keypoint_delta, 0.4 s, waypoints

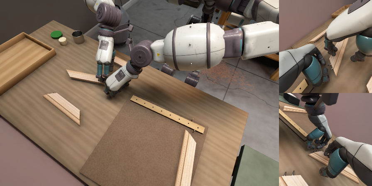R -128 604 521, -3 99 -11, -23 -12 -97, 52, tips 21 22 153, 30 94 155, 6 95 154. L -76 636 451, 0 98 21, 82 -12 56, 3, tips 24 -41 133, 26 -76 136, 9 -54 93. Base. Camera 640, 3 83 56, 100 -3 0

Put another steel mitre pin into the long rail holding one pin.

R496530493507496525504508516t500500500i502501501m499500502 L511506502504500504497501499t500501500i501501500m500500500
